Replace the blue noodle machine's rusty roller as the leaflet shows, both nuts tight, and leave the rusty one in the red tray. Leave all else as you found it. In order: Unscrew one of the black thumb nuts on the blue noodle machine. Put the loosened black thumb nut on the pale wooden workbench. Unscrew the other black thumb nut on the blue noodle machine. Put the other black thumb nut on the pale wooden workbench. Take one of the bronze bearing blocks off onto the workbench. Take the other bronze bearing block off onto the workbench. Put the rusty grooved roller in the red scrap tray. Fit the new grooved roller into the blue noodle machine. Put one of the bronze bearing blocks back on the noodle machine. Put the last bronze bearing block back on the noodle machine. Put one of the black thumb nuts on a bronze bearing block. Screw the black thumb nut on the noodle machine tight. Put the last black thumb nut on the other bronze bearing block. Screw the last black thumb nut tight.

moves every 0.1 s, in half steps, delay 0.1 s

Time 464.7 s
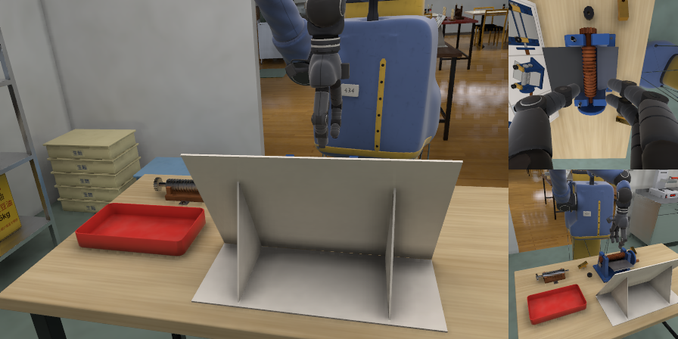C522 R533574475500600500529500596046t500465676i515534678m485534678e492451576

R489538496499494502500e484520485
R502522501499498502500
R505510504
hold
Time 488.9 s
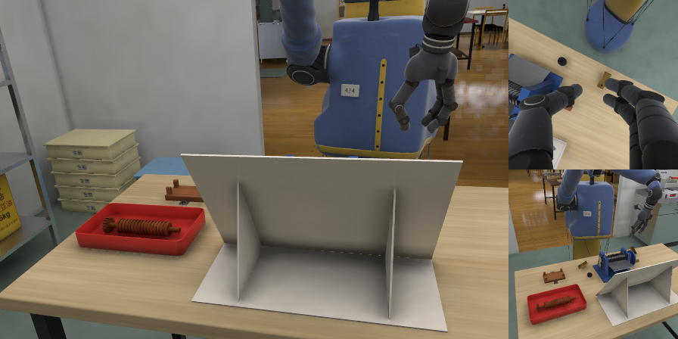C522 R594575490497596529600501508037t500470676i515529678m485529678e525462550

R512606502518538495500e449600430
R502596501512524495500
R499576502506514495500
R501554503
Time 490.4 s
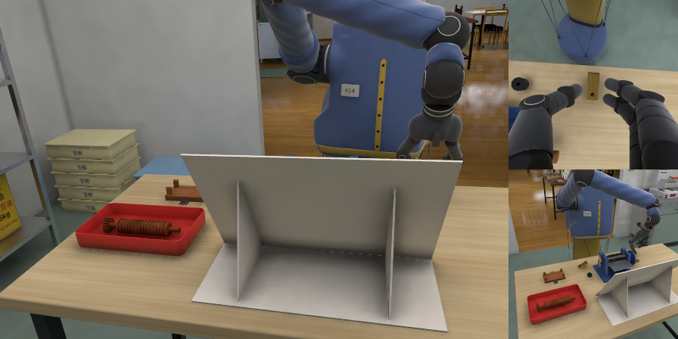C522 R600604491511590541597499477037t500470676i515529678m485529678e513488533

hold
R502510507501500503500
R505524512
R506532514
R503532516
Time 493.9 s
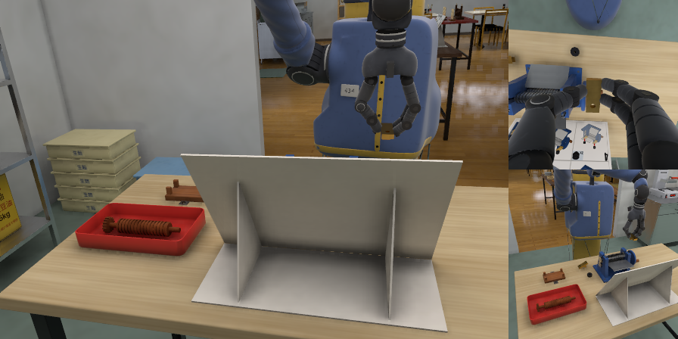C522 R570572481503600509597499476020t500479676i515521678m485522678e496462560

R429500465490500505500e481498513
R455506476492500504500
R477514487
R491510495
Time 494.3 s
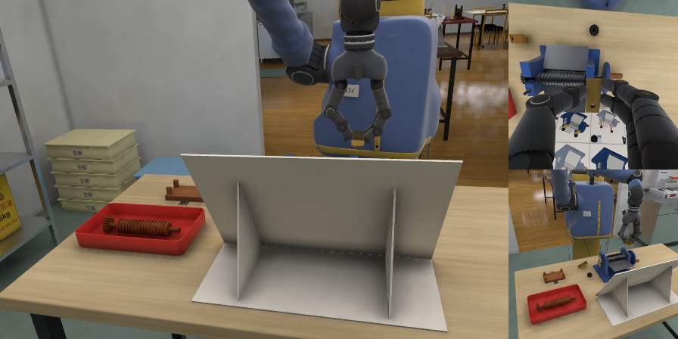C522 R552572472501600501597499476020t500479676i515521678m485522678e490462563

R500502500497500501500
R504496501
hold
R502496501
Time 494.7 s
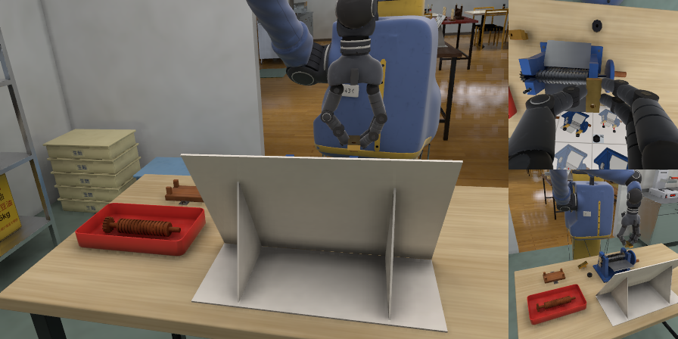C522 R550574470500600500597500476020t500479676i515521678m485522678e489463563

hold
R502506501
R502520501501502503500
R500526500
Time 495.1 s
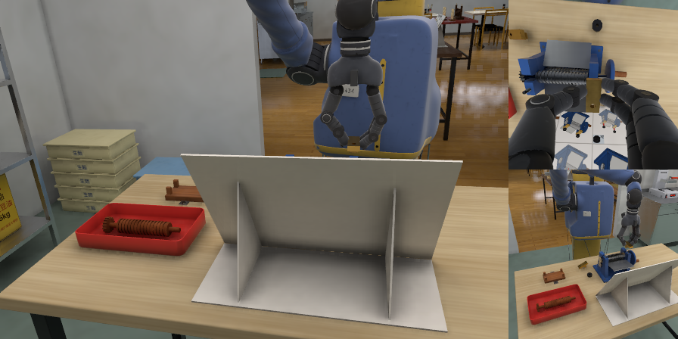C522 R550575470500600500597500476020t500479676i515521678m485522678e489464563

R503524499500502500500
R502522501
R501520503
R501518503e498510493
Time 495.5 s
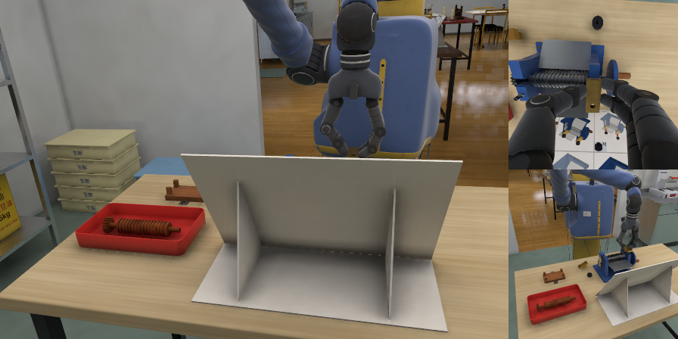C522 R549581470500600500597500475020t500479675i515521678m485522678e488467560

R502520501e499510491
R504514501
hold
hold
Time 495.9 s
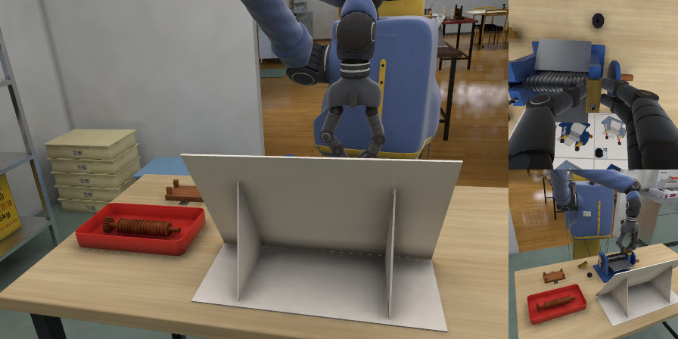C522 R549585470500600500597500475020t500479675i515521678m485521678e487468559

hold
R502500501t500512496i500489497m500490497
Rt500501500i500499500m500499500
Rt500499500i500501500m500501500
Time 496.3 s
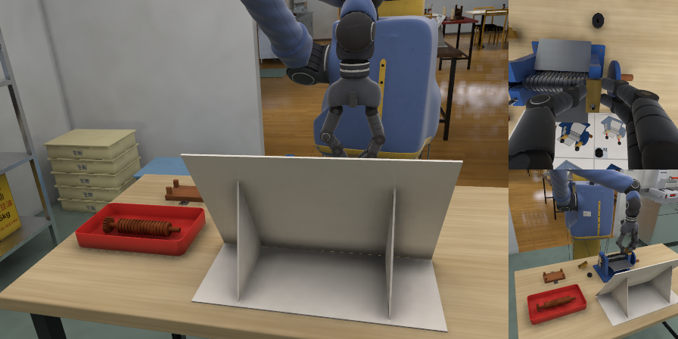C522 R549585470500600500597500475021t500478676i515521678m485522678e487469559

Rt500498500i500503500m500503500
Rt500497500i500504500m500504500
Rt500494500i500506500m500505500
hold
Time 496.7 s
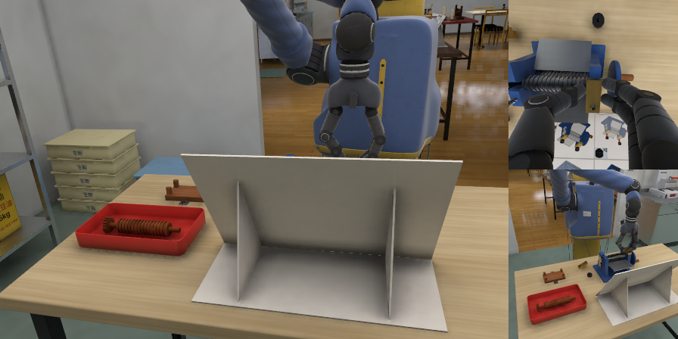C522 R549586470500600500597500475028t500475676i515525678m485525678e487469559

Rt500496500
hold
hold
R504488501
R504470501
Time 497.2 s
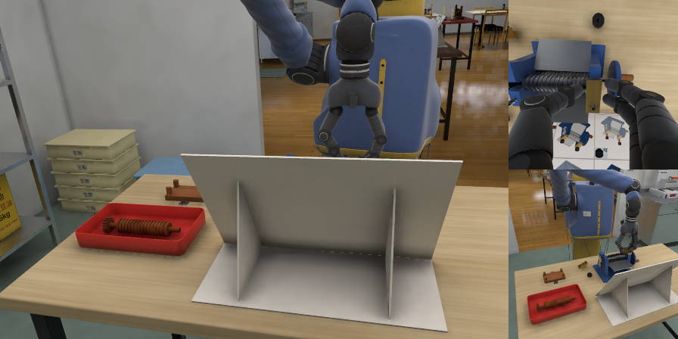C522 R549586470500600500597500475036t500470676i515529678m485528678e487469559

R496456505500506500500
R483450516503514499500
R457460531507530498500e470492528
R430480550512548495500e441506536
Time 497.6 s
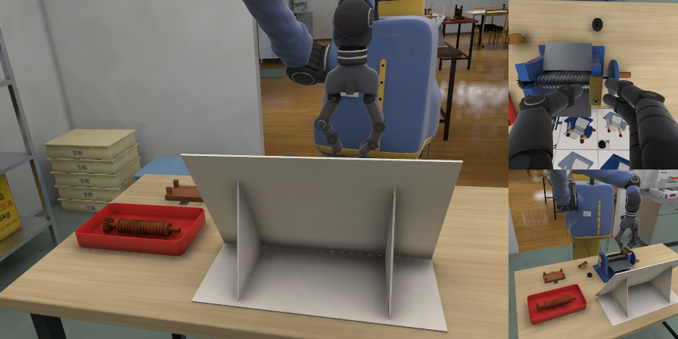C522 R547577472500600501595500470036t500470676i515529678m485529678e486466563

R412492561513560493500e412522546
R405492565513564492500e401528557
R401492568514566490500e400524572
R405492569512566487500e397530581
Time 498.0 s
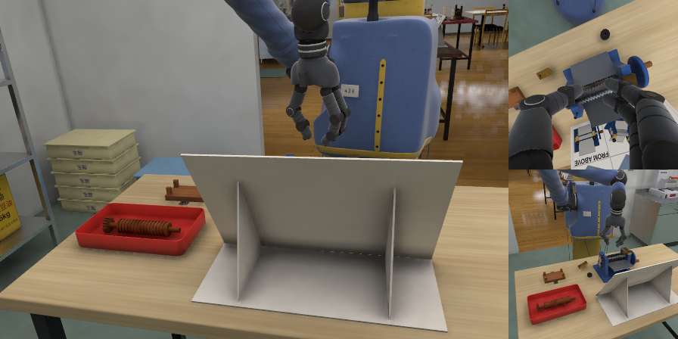C522 R532575482506600507578500438036t500470676i515529678m485529678e468469575

R408492568510564486500e391544588
R411492564508560488500e393552595
R416500560506558487500e399560596
R427520553505556485500e403574596
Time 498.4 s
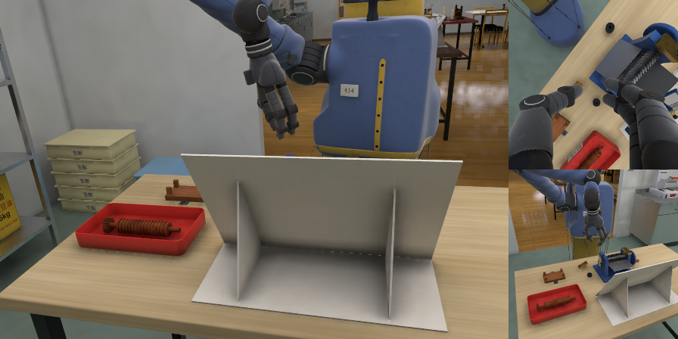C522 R508573499521597507533499406036t500470676i515529678m485529678e444477595

R437538547503556482500e406588592
R457568531502548482500e416600576
R481594515499538483500e431604552
R496600505498528485500e448592534
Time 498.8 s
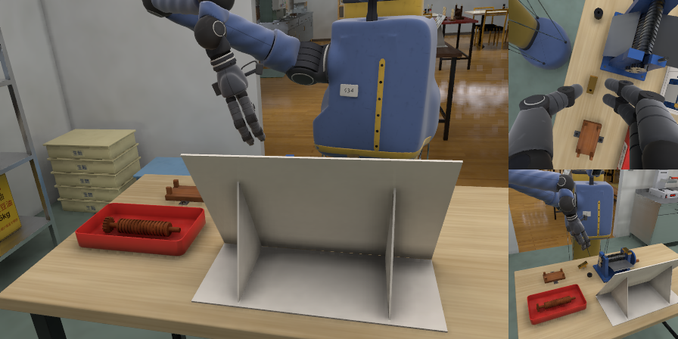C522 R494582509535594497492500400036t500470676i515529678m485529678e424495615

R502584501497516491500
R502560501497508495500
R502542501
R504520501
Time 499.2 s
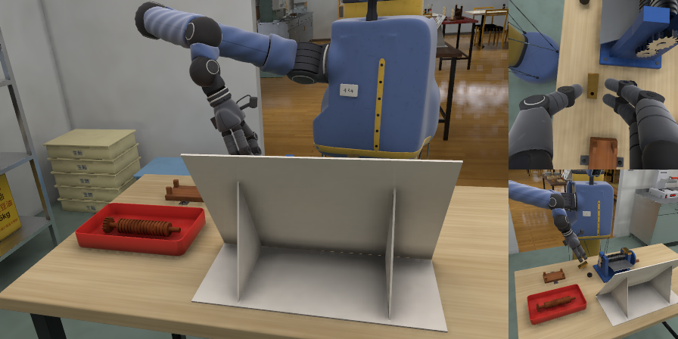C522 R493601509541591491477501403036t500470676i515529678m485529678e416511620

hold
R502498501
hold
hold
hold
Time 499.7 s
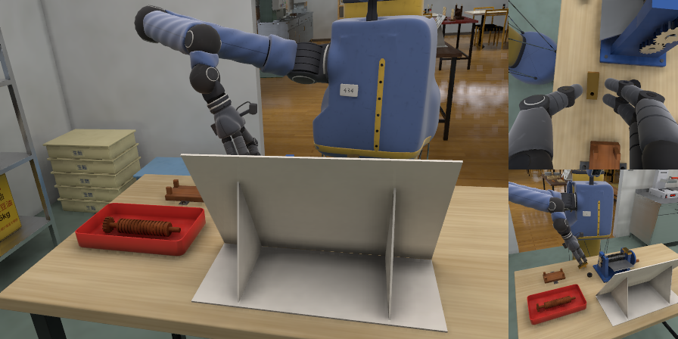C522 R493604509542590490477500403036t500470676i515529678m485529678e415513620

hold
R504496501
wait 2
R511512499
R517526499
R520532498e500512487
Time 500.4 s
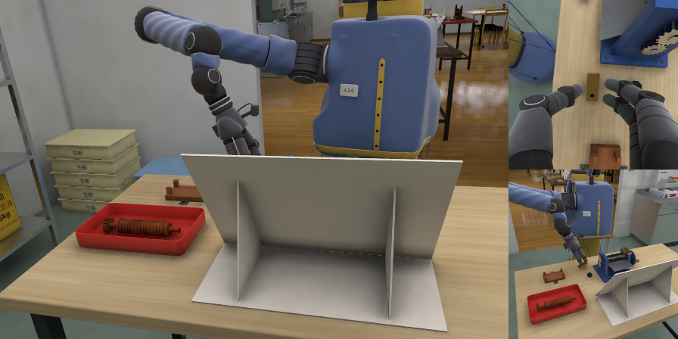C522 R494605509542590490477500403036t500470676i515529678m485529678e415513619

R518530497
R517528499
R513522500
R508512500
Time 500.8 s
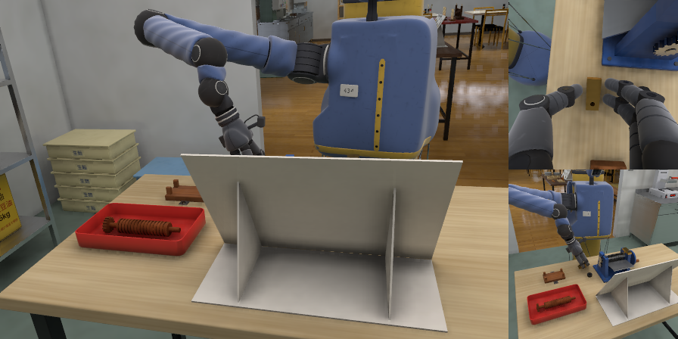C522 R498612508541591491477500403036t500470676i515529678m485529678e415516616

hold
hold
R502496501
Rt500503500i500495500m500496500
Rt500510500m500495500
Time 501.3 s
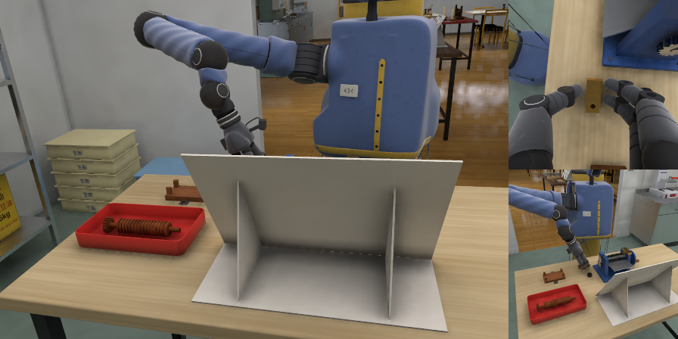C522 R499614508542590490477500403036t500470676i515529678m485529678e415517615

Rt500506500i500494500
Rt500504500i500494500m500495500
Rt500499500i500495500m500495500
Rt500500501i500499499m500499500
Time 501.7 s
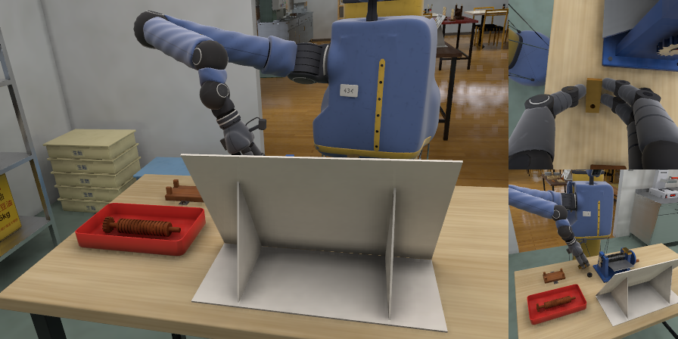C522 R499614508542590490477500403025t500477676i515523679m485524678e415517615

Rt500510497i500493497m500494498
Rt500521492i500486495m500487495
R502496501t500526488i500481493m500482493
R502480501t500524489
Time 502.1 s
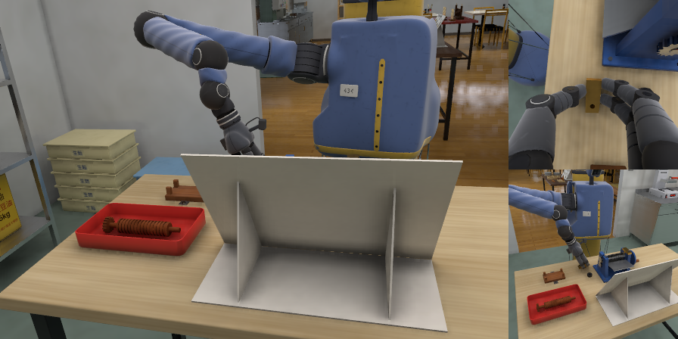C522 R499614508542590490477500403021t500478676i515522678m485522678e415517615

R502462501500496500500i500480493m500481493
R504440499501482504500e518458489
R505424497501466511500i500481493e535430469
R505406497501450517500e555406452
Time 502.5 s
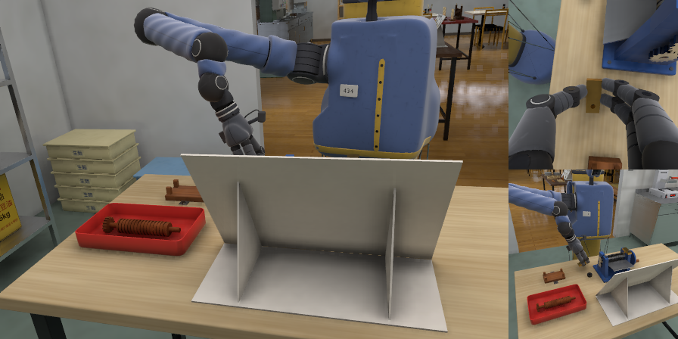C522 R498609508542590492480500402020t500479676i515521678m485522678e417512615

R507394498500438519500e571390447
R512388489498430520500t500522490m500482493e589378442
R517392478495424524500e607372437
R527414460491420522500e618386432
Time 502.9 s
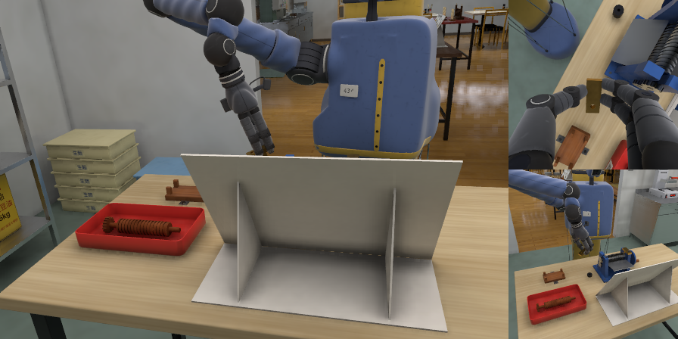C522 R499589508531595505520499402020t500479676i515521678m485522678e431489604

R536440444489420522500e618406430
R541464427485422521500e610430429
R547480416483424516500e597450432
R544492419484434512500
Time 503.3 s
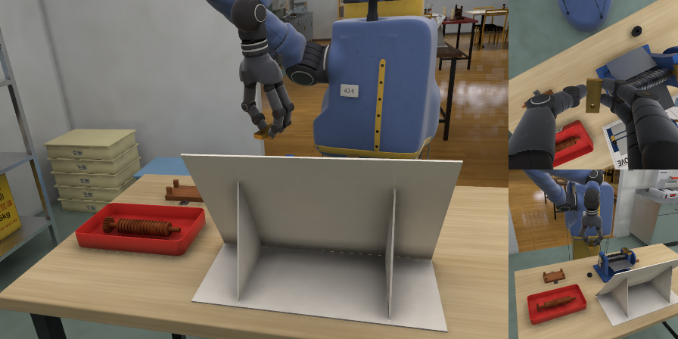C522 R504573498511599510573499431020t500479676i515521678m485522678e456468590

R537496434484446510500
R526504456488464505500
R515512478493480502500
R507512492496492501500
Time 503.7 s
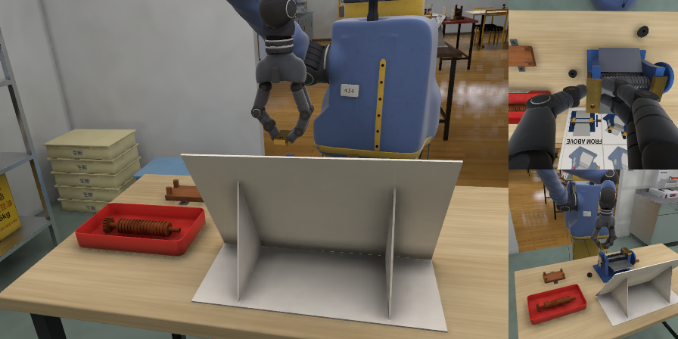C522 R512572481501600502596500473020t500479676i515521678m485522678e468463581

hold
hold
hold
R503510499497500501500
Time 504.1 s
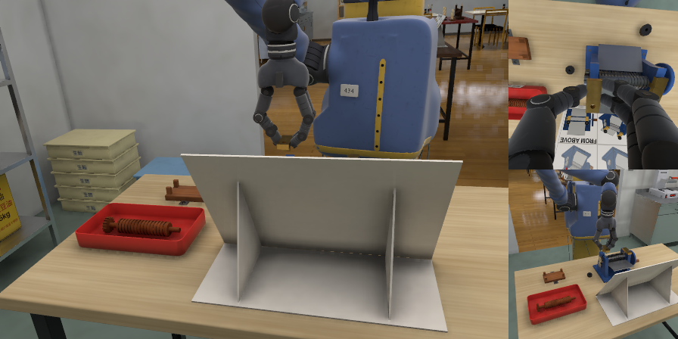C522 R513574479500600500597500476020t500479676i515521678m485522678e468464580

R503526499497502501500
R502528501e492514491
R504520501
R505516504
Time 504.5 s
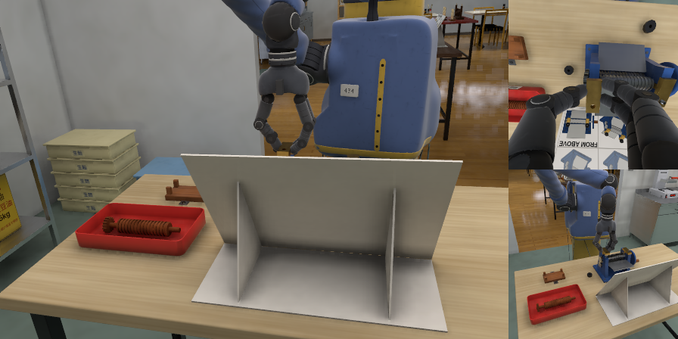C522 R513579479500600499597500475020t500479676i515521678m485522678e467466579

R501518503
R500520500
R502518501
hold
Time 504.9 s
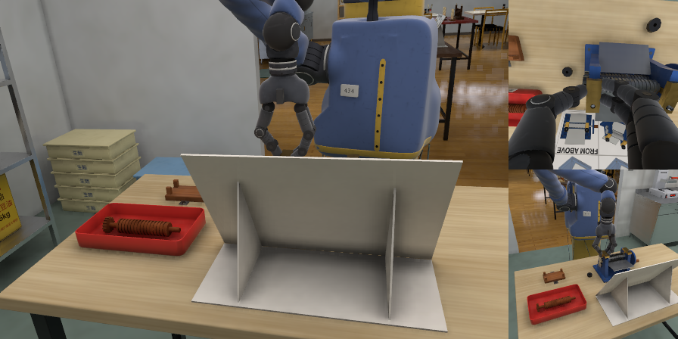C522 R513584479500600499597500476020t500479676i515521678m485522678e465468577

hold
hold
R503500499t500517493i500486495m500486495
Rt500506498i500495499m500495499
Rt500499500i500501500m500501500
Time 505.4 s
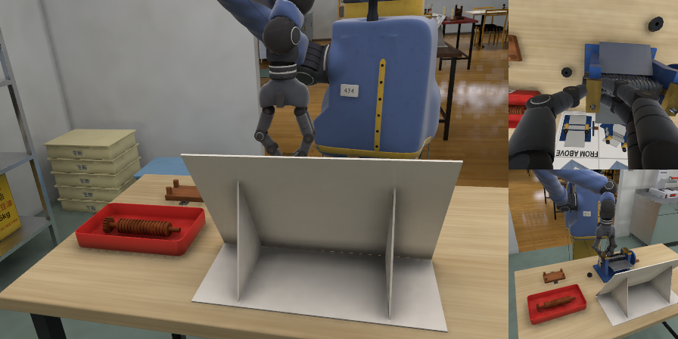C522 R513585479500600499597500476020t500479676i515521678m485522678e465469577

Rt500498500i500502500m500502500
R502500501t500497500i500503500m500503500
Rt500497500i500504500m500504500
Rt500492500i500507500m500507500
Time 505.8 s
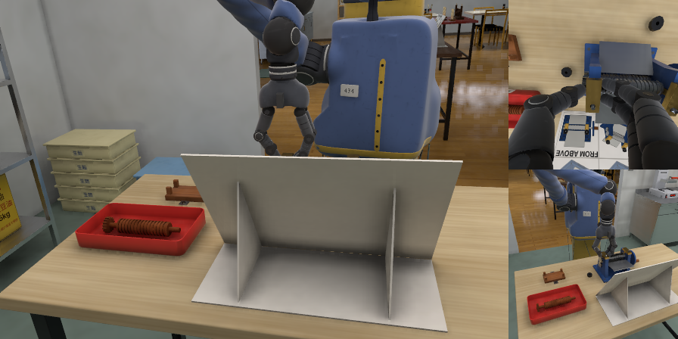C522 R513586479500600499597500476027t500475676i515524678m485524678e465469577

Rm500505500
hold
hold
R504494501m500501500
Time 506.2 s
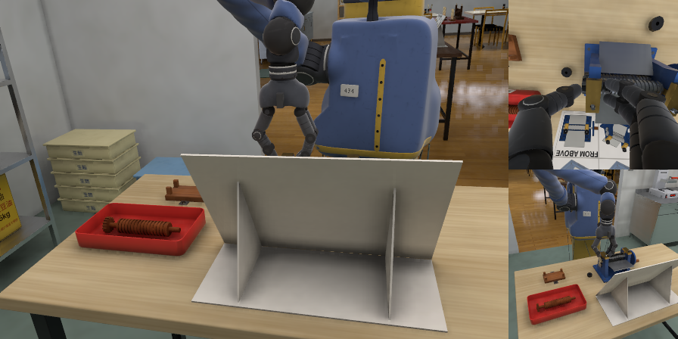C522 R513586479500600499597500476040t500468676i515530678m485530678e465469577

R504476501
R501458503500496500500
R491450503499478502500e515472519
R477452506499454502500e517466526
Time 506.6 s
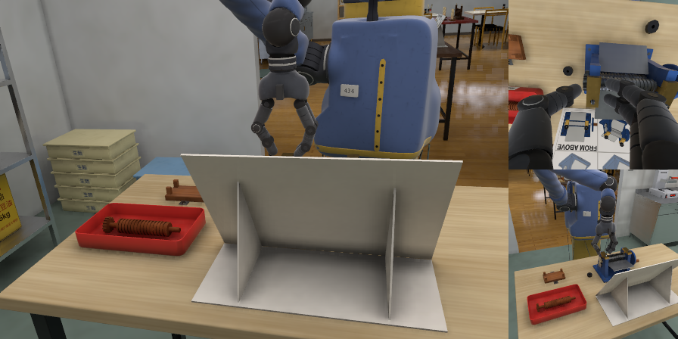C522 R513581479500600499597500477040t500468676i515530678m485530678e466467578

R468466509502432501500e511472526
R460480508502418501500e507478525
R456490507499414502500e507478523
R457494510499412502500e507480523
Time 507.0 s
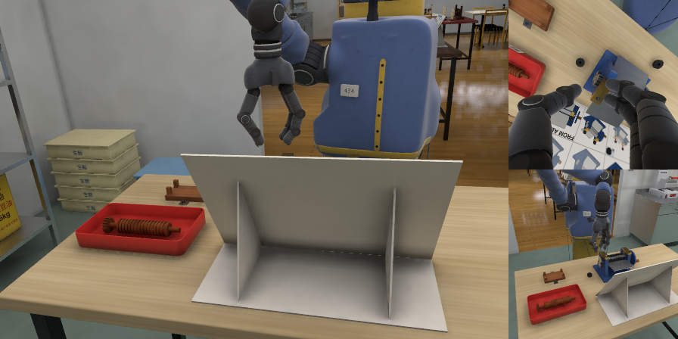C522 R504574481500600499594500533040t500468676i515531678m485531678e468460585

R459496510499414502500
R462524509499414502500e475518501
R467558506499418502500e434564482
R478588504501438503500e427586467
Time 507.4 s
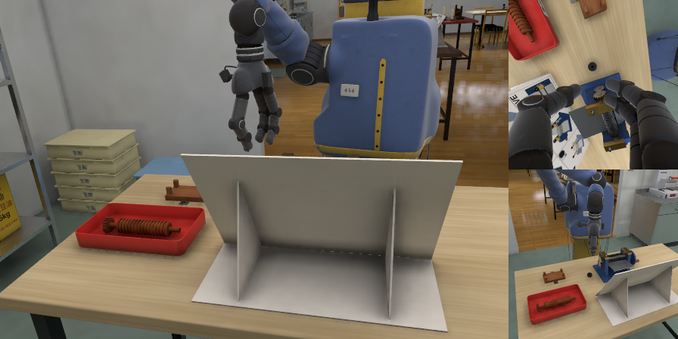C522 R495578483500600499554500584040t500468676i515531678m485531678e467458589

R491602501501460503500
R502600501499474502500e457572464
R506588502497482501500e456576467
R502570501498490499500
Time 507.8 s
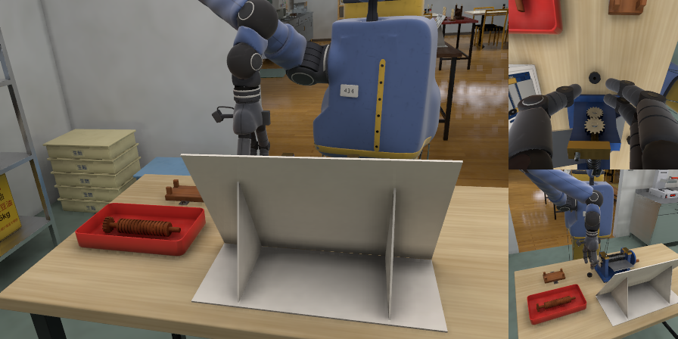C522 R493597483500600500528500596040t500468676i515531678m485531678e455475582

R502550501
R504528501
hold
R502498501499500502500
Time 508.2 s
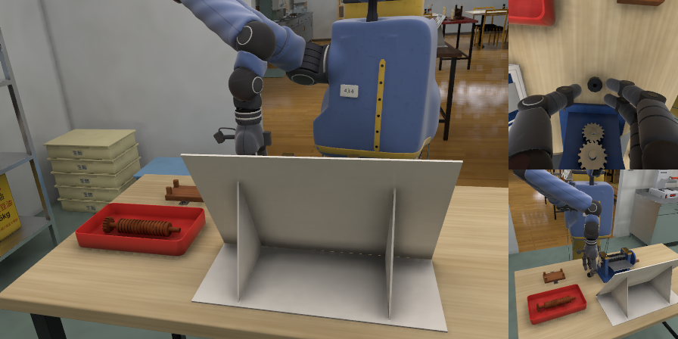C522 R493610483500600499524500597040t500468676i515531678m485531678e450483578

hold
hold
R502506501
R501522503
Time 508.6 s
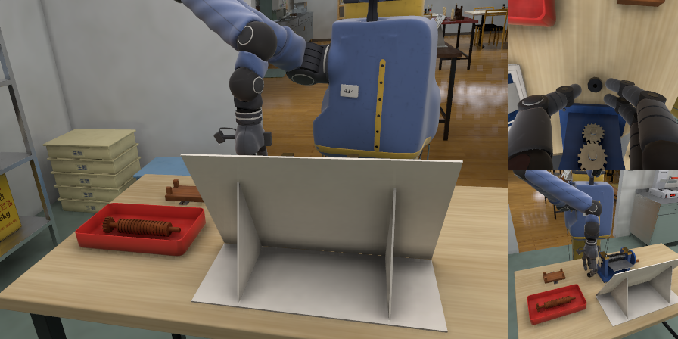C522 R493610483500600499524501597040t500468676i515531678m485531678e450483578

R501530503503500499500e485530487
R503528503e477544487
R504518501e478540491
Re487522496
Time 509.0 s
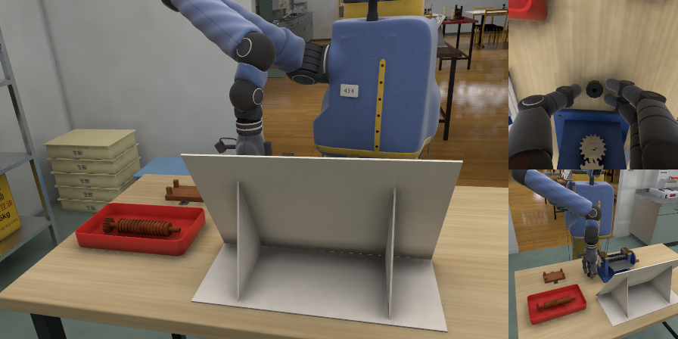C522 R493616483500600500524499597040t500468676i515531678m485531678e448489576

R502498501
hold
hold
hold
Rt500504500i500495500m500495500
